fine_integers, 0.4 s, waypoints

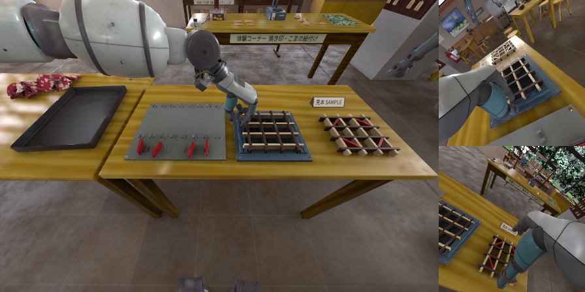R 593 -448 240, 0 0 -100, 100 0 0, 119, tips 21 -14 152, 30 130 154, 6 130 155. L 651 -51 60, 1 -1 -100, -6 100 -1, 3, tips 21 -42 154, 24 -75 155, 9 -54 92. Base. Head 3 52. Camera 251 2 421, 61 3 -79, 4 -100 0
59338,-44774,23974,-22204,-22212,-47,11900,2131,-1360,15190,2993,12961,15359,575,13029,15450,65114,-5096,5981,-977,31330,-97,265,2110,-4155,15359,2370,-7522,15487,876,-5399,9243,0,0,0,448,9095

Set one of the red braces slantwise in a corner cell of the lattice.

59306,-44666,24020,-22213,-22221,-35,11900,2124,-1353,15192,2996,12954,15362,572,13022,15453,59200,2494,6441,-2237,31221,54,231,2117,-4096,15319,2366,-7457,15482,877,-5390,9234,-15,-5,0,444,9095
